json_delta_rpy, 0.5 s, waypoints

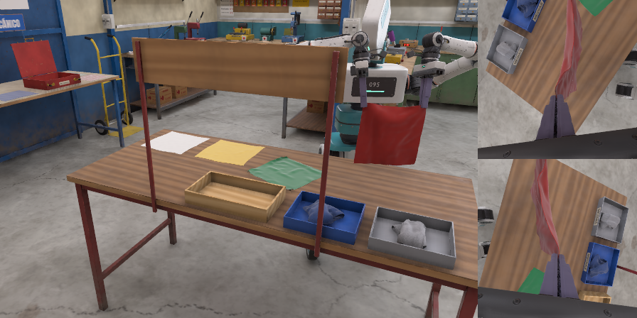R 446 -118 1131, 33 9 -94, 92 -27 29, 2. L 446 118 1131, 33 -9 -94, -92 -27 -29, 2. Base. Camera 1974 -534 1523, -92 -6 -39, -6 100 0

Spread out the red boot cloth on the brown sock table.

{"right": {"position": {"x": 0.0, "y": 0.9, "z": 0.0}, "grip": 0.04}, "left": {"position": {"x": 0.6, "y": 0.0, "z": -0.8}, "grip": 0.04}}
